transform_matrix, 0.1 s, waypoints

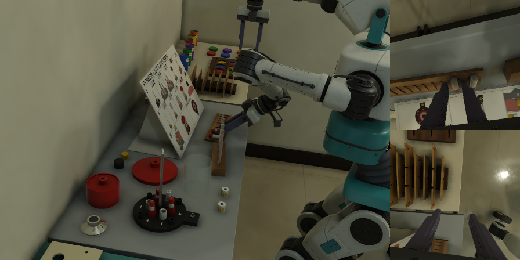R 590 -303 239, 0 0 -100, -96 -27 0, 58. L 507 66 29, 71 19 -68, -27 96 -1, 27. Base. Camera -83 1420 819, 41 -78 -48, -87 -50 7
right matrix: 0.268 -0.963 0.002 0.590 -0.963 -0.268 0.002 -0.303 -0.001 -0.002 -1.000 0.239; gripper: 0.058
left matrix: -0.654 -0.265 0.708 0.507 -0.186 0.964 0.190 0.066 -0.733 -0.008 -0.680 0.029; gripper: 0.027
base: 0.000 0.000 0.000

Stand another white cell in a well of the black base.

right matrix: 0.269 -0.963 0.002 0.590 -0.963 -0.269 0.002 -0.303 -0.001 -0.003 -1.000 0.239; gripper: 0.059
left matrix: -0.654 -0.275 0.705 0.507 -0.185 0.961 0.204 0.066 -0.733 0.003 -0.680 0.029; gripper: 0.000
